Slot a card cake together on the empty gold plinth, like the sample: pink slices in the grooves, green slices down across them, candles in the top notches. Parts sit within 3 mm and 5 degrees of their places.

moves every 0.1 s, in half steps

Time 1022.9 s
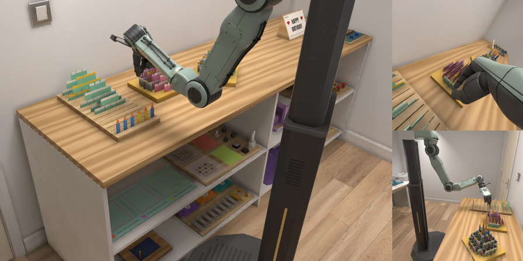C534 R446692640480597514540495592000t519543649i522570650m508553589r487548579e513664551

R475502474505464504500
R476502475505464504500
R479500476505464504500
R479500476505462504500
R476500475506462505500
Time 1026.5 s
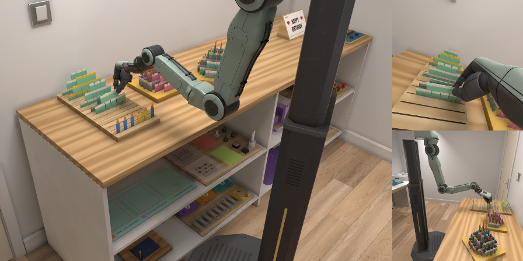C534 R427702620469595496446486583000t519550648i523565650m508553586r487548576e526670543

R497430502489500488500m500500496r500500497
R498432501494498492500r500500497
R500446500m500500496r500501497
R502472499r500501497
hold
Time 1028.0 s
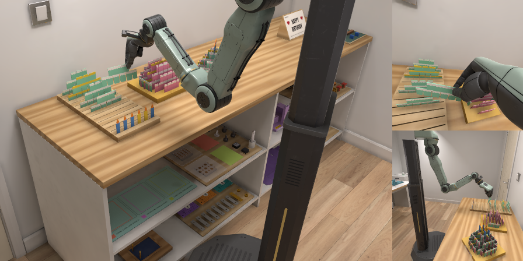C534 R438679632471596501474492596000t519550648i522565650m508554576r487552567e521667549

R544490543503536501500
R543488541503536501500
R544490540502536499500
R544490540502536499500
R543490541501536502500
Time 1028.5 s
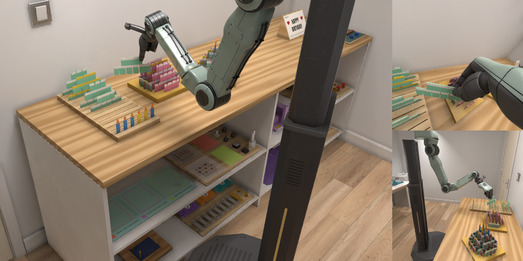C534 R450676644472595512509490599000t519550648i522565650m508554576r487552567e520666551

R543490541501536502500
R543490541503536501500
R543490541503536501500
R543490541501536502500
R543488541500536500500
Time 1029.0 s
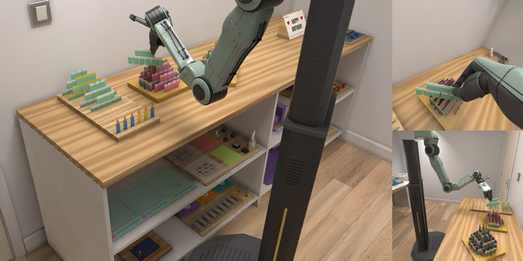C534 R462673656476594522542490590000t519550648i522565650m508554576r487552567e518664556

R543490541502536499500
R541490542503536501500
R541490542501536502500t503513495
R543490541501536502500
R543494541503536501500
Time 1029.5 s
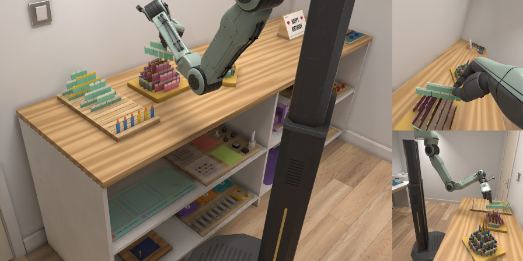C534 R474671668483594531571490570000t519550648i522565650m508554576r487552567e514659565

R543502541502536499500
R539514539500534500500
R525540526501522502500
R513560513502512499500
R505556504502504499500
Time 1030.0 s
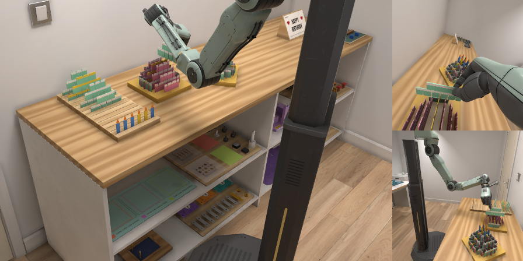C534 R482680676491594534584489553000t519550648i522565650m508554576r487552567e512656571

R500538500
R499520498
hold
hold
hold
R500502500
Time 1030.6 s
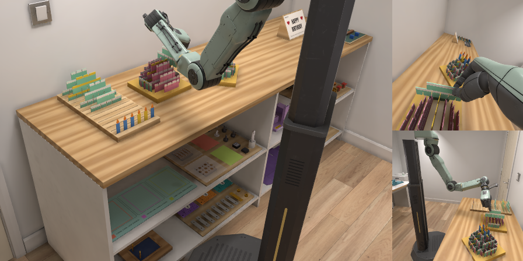C534 R482684676490593534584489553000t519550648i522565650m508554576r487552567e513657569

R500506500
R502516499
R502524499
R500532500
R498538501
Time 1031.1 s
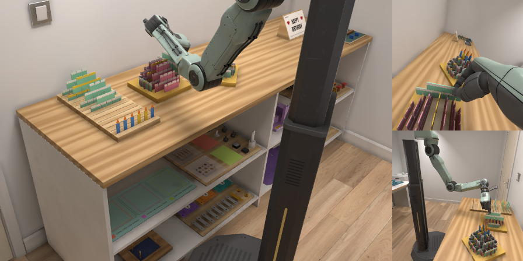C534 R482690676490593534584489553000t519550648i522565650m508554576r487552567e514658569

R499542498
R499540498
R502540499
R502538499
R500532500
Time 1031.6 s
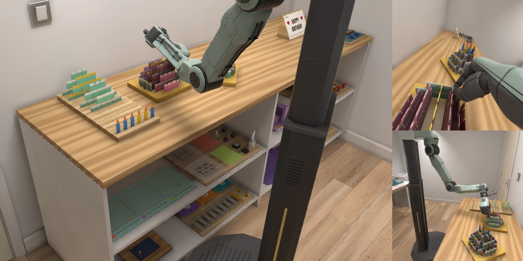C534 R482702676490593534584489553000t519550648i522565650m508554576r487552567e515659567

R500524500
R500512500t504513496i502486494
hold
hold
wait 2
Rt502507498i501493498
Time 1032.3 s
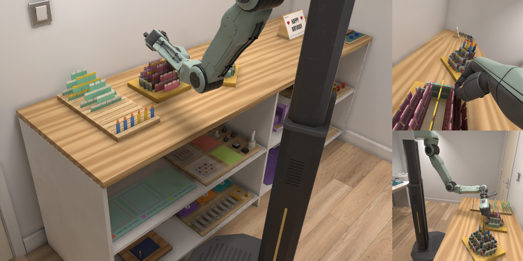C534 R482704676490593534584489553000t520549648i522565650m508554576r487552567e515659567

Rt500499500i500499500
Ri500501500
Rt500499500
Ri500501500
Rt501499500i500501500
Rt501497500i500502500
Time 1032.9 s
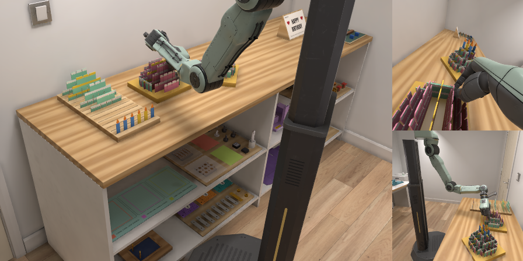C534 R482704676490593534584489553000t519547649i522567650m508554576r487552567e515659567

Ri500502499
Rm500500501r500500501
Rt500498500i500501500m500500502r500498505
Rm500499508r500498506
Ri499501501m500499506r500499506
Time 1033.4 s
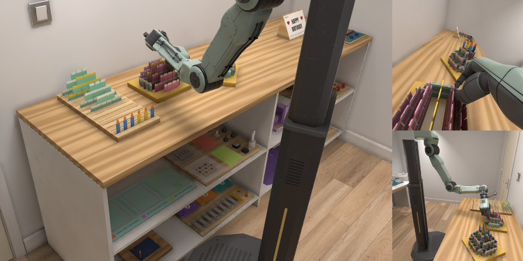C534 R482704676490593534584489553000t520544649i522569650m508553578r487550571e515659567

Rt500499500m500499509r500499507
Rm500500506r500499506
Rm499500506r500498505
R500488500
R500468500
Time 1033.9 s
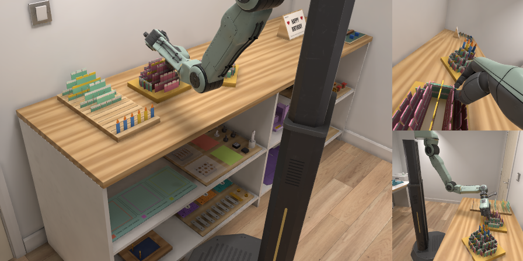C534 R482703676490593534584489553000t520543649i521570650m508553589r487548579e515659567

R500446500m500500501
R500424500
R492424491499492498500
R474442476498478497500
R459466465499470496500
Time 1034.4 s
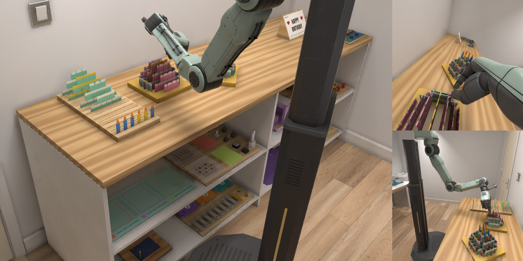C534 R479686674488594533579489560000t520543649i521570650m508553590r487548579e514659567

R455482463499466496500
R453492462498466497500
R454500464498466497500
R454500464499464496500
R454502461499464496500
